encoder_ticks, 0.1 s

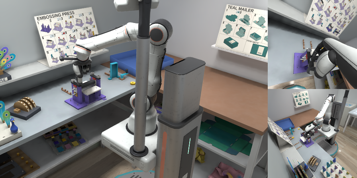R joints -22 -17 130 -55 57 60, 491 74 150, 1 0 -100, 86 -51 0, 9, tips 25 44 155, 25 86 157, 9 64 90, -15 61 81, -32 59 73. Torso joints 401. Base. Camera -752 971 889, 60 -66 -46, -73 -68 2
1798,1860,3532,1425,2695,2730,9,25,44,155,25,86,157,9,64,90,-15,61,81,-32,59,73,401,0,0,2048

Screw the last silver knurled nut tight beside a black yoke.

1779,1858,3542,1381,2708,2763,0,25,49,154,26,81,155,9,64,90,-15,61,80,-31,59,73,401,0,0,2048
